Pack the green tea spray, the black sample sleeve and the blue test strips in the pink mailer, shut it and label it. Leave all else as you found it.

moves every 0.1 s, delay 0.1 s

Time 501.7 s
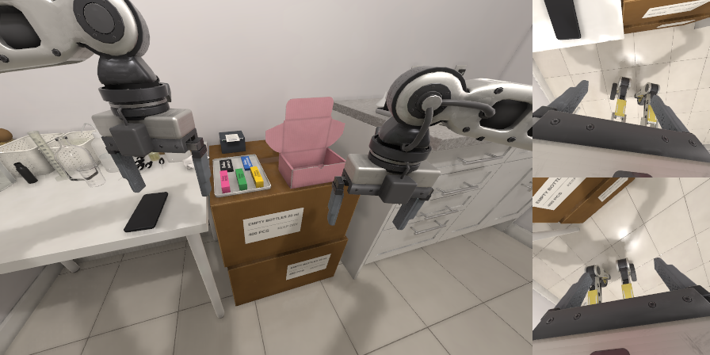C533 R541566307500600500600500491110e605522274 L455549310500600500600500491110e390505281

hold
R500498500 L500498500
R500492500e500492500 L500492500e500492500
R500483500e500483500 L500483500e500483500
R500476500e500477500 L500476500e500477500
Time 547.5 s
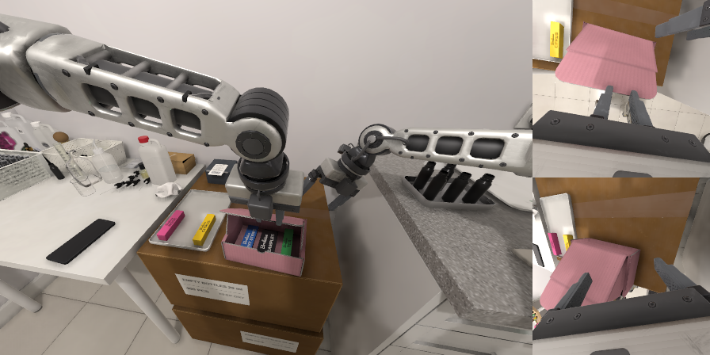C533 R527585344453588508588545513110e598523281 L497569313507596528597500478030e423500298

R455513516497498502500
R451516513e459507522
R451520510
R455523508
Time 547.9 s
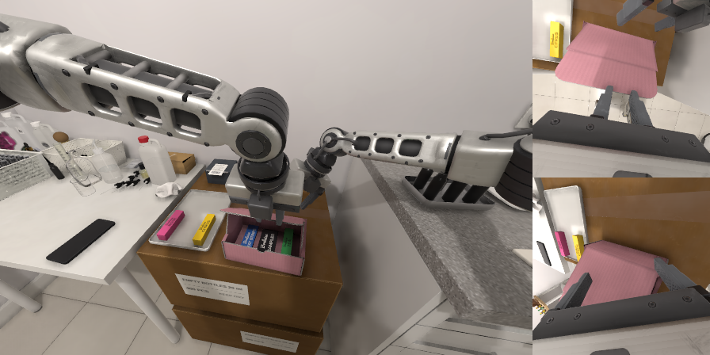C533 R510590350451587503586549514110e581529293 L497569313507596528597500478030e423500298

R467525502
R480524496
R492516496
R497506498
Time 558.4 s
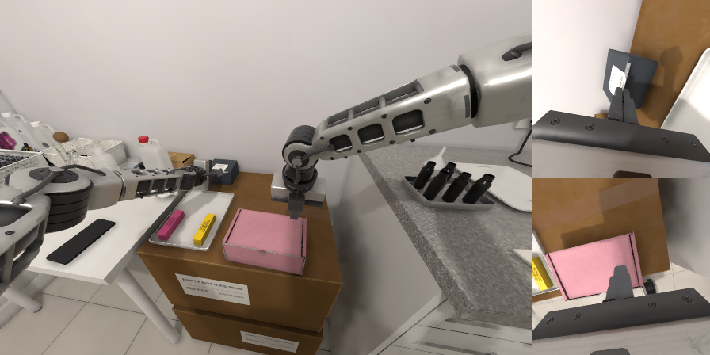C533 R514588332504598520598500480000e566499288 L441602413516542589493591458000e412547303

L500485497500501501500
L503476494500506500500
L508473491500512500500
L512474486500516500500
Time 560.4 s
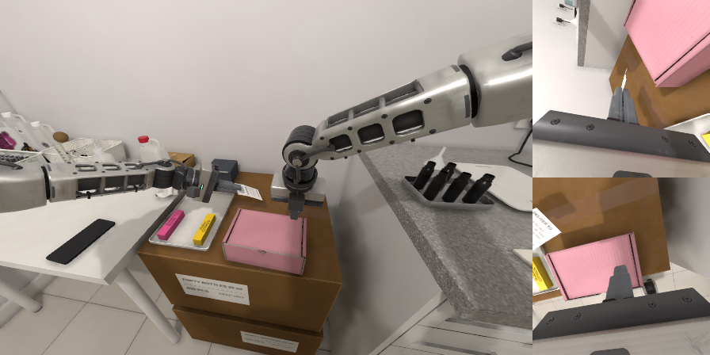C533 R514588333504598520598500480000e566499288 L476588361587543523459590490000e392537292

L520500466500520500500
L520500466499519500500
L519501466500518500500
L515500471500516500500
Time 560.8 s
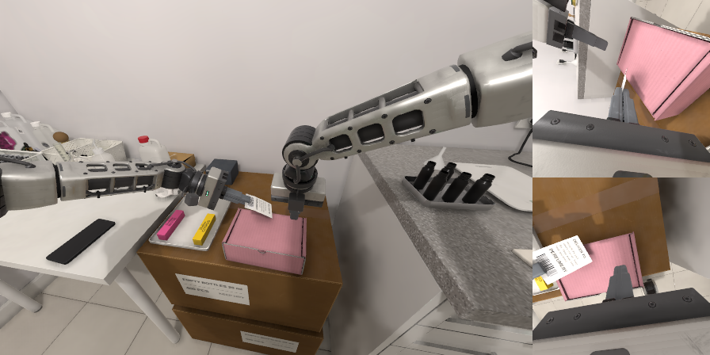C533 R514588332504598520598500480000e566499288 L484588348590543500457590500000e395537294

L511500479500512500500
L506500489
L502500496500502499500
hold
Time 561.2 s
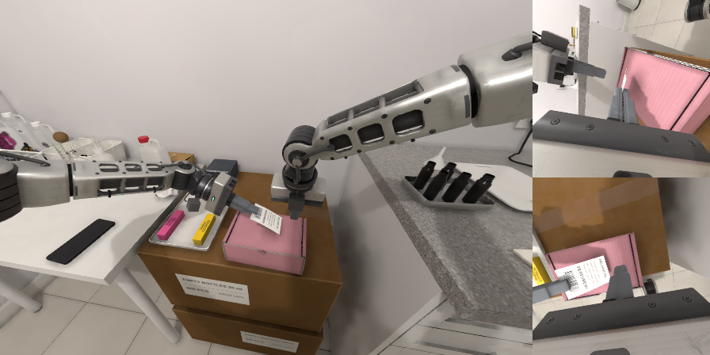C533 R514588332504598520598500480000e566499288 L490588336589543482458590509000e397537296

L500500501
R500500501 L500501501
R495502502 L500506499
R489505502 L500512498
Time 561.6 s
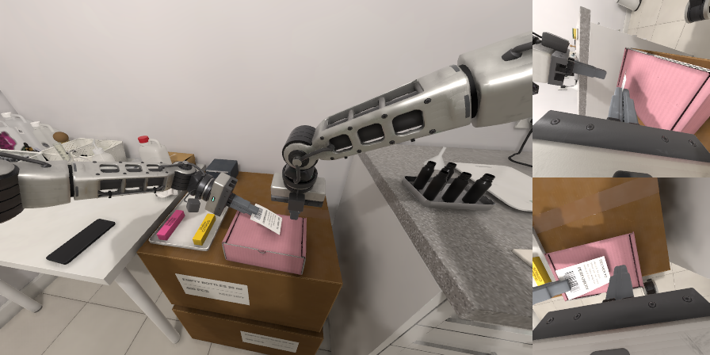C533 R514588333504598520598500480000e566500288 L490588336589542481459591509000e397538296

R479509505 L498518498499500501500
R470513507e470510509 L497521499
R467517507 L496520500
R471519507501500500500 L497514500500499500512
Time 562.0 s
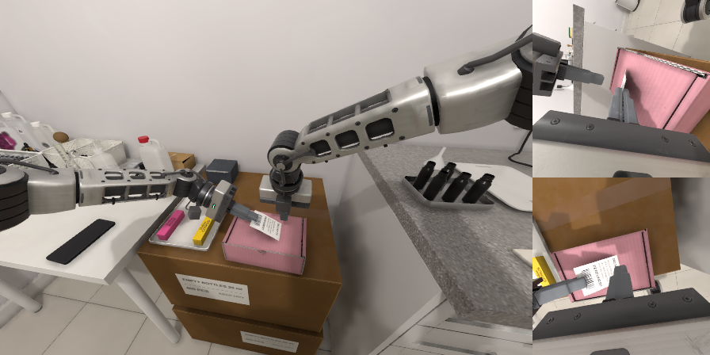C533 R506591335504598520598500480000e558503291 L489595336588543481458590509000e398541296

R481518505 L498507500
R491515502
R498512501
R500511501
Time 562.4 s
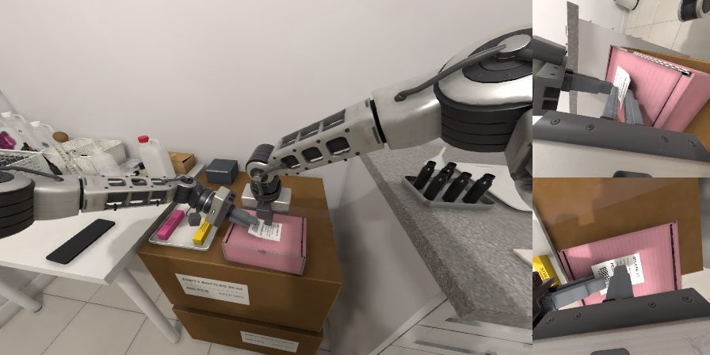C533 R497599337504598520598500480000e549509294 L488599336589543482458590508012e398543296

R500510500
R500508500
hold
L499500501
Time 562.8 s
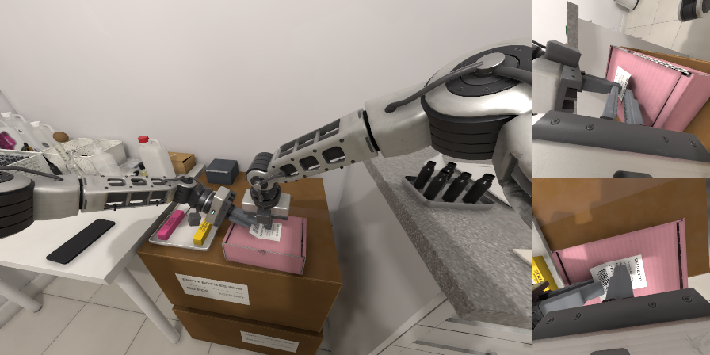C533 R497602337504598521598500480000e548511295 L488599336589543482458590508012e398543296

R500502500 L494500502
R500501500 L487499503
R500498500 L480497504e494496497
R497494500 L474495506e492494495
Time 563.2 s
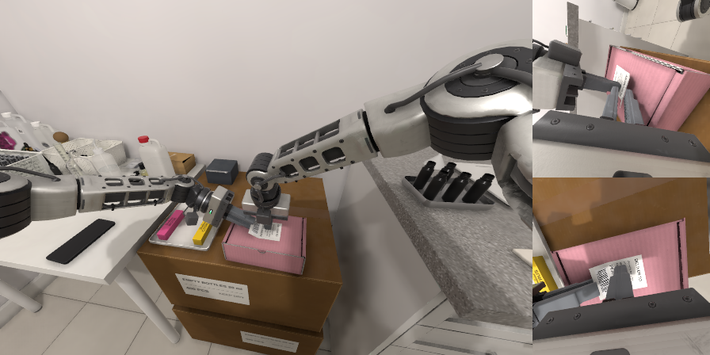C533 R497602337504598521598500480000e548511295 L485598336589543482458590508012e397543295

R484493503 L466489507
R471497506 L459484507
R477505505e484517504 L457482506500497500500
R491508502e496515504 L460481503500492500500
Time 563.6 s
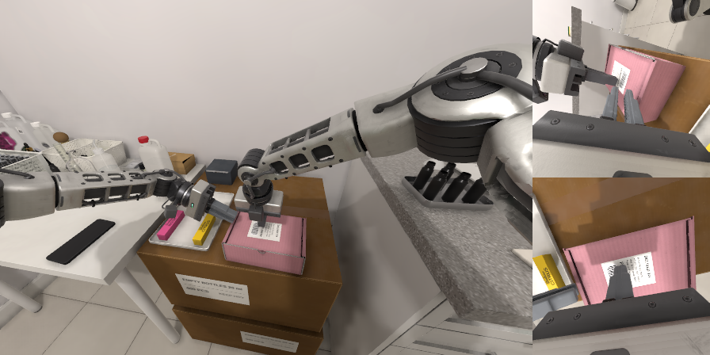C533 R491601338504598521598500480000e543513295 L471594339589543482458590508012e392540291

R500506500e503509503 L464481499500487500500
R500501500e501502501 L467482497500485500540
R500498500 L474486497500487500540
R503494499 L482490498500491500540
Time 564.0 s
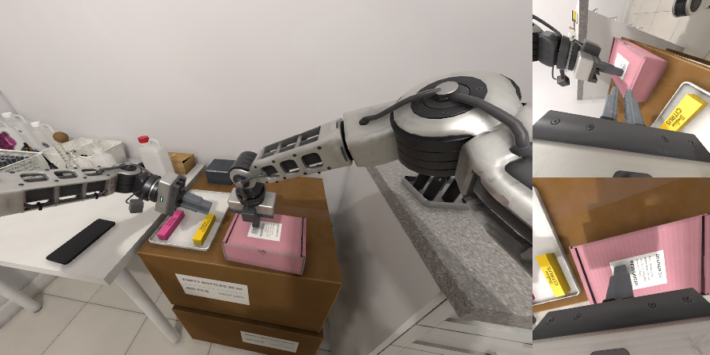C533 R489603339504598521598500480000e543517296 L456586339590543497457590501014e380536279

R515494497 L491495499500495499515
R528497495
R534500494 L500500500500500500500
R532501493 L501500500
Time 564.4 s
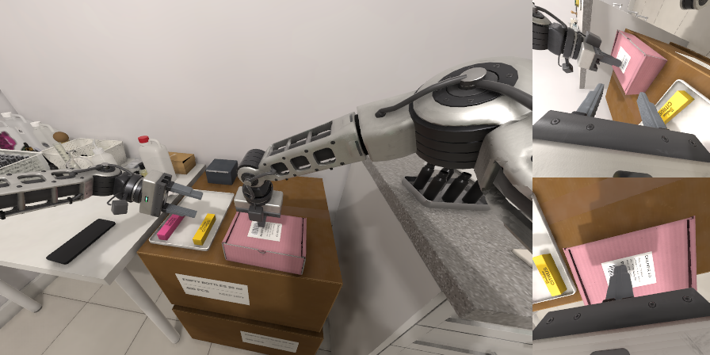C533 R495601337504598521598500480000e548513296 L451584339591542505458591497060e376536273

R520504495
R507507499
R501507500
R500502500
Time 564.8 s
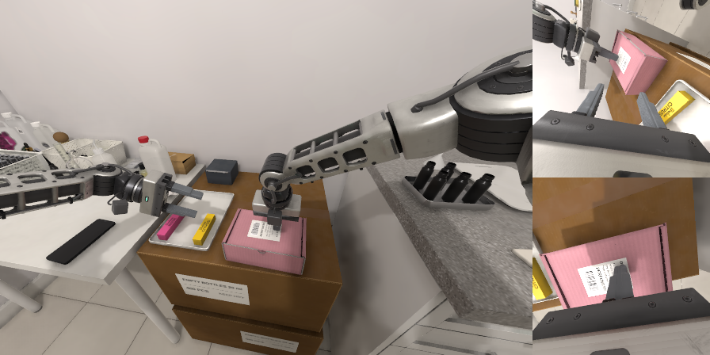C533 R503602336504598521598500480000e556512295 L451583339590542505458591498060e376536273

R500496499
R500488499499500500540
R503476497500500500540
R510468493500500500540e513477489
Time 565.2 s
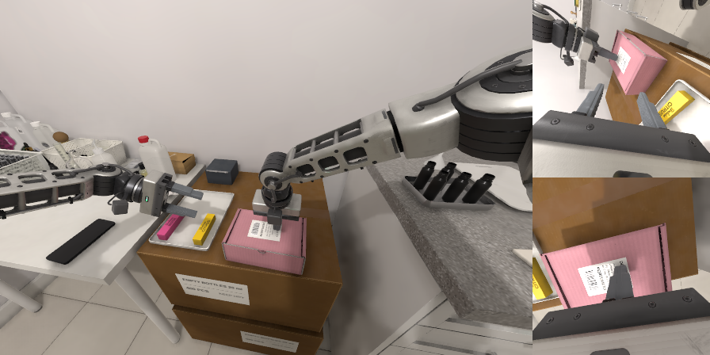C533 R503601335504598520598500480000e556511295 L451584339590542505458591498060e376536273

R521469487500500500521
R530475481
R534481479
R532484480
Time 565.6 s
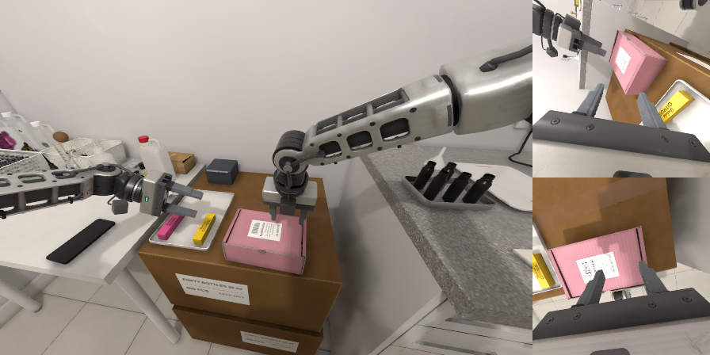C533 R511588330504598521598500480060e566501289 L451583339591542505458591498060e376535273

R524488485
R515492491
R507497496
hold
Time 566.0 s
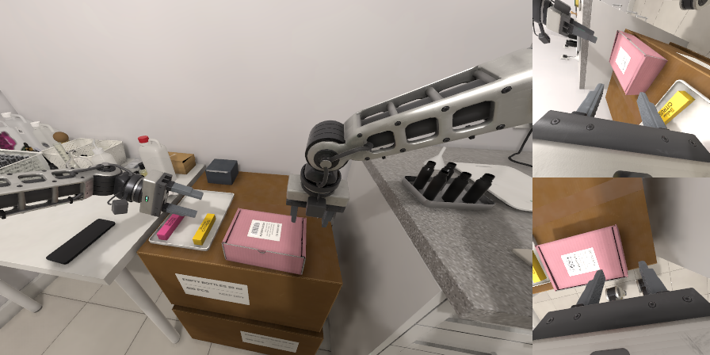C533 R522583324504598521598500480060e577496282 L451583339591542505458591498060e376536273

hold
R500500500
hold
hold
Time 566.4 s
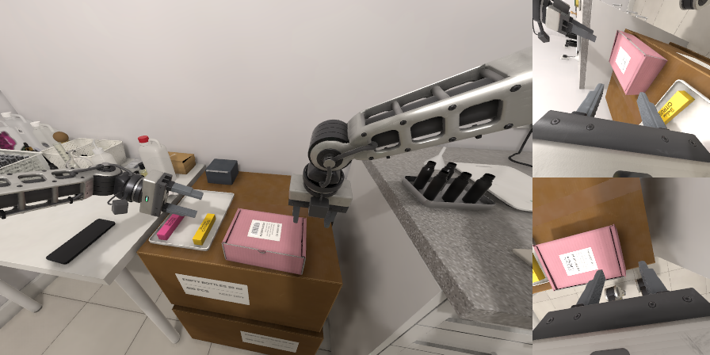C533 R522583323504598520598500480060e577496282 L451583339590542505458591498060e376535273

hold
hold
hold
hold
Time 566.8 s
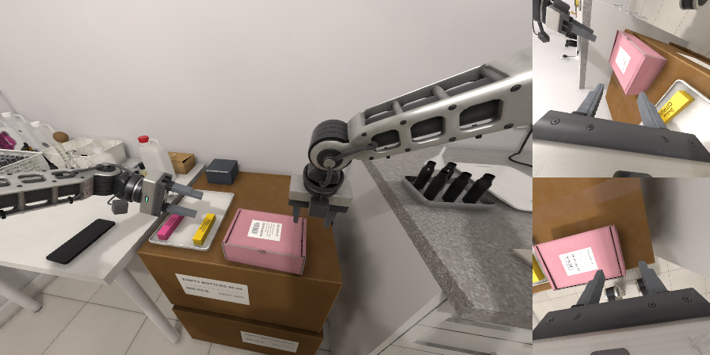C533 R522583323504598520598500480060e577496282 L451583339590542505458591498060e376535273

done
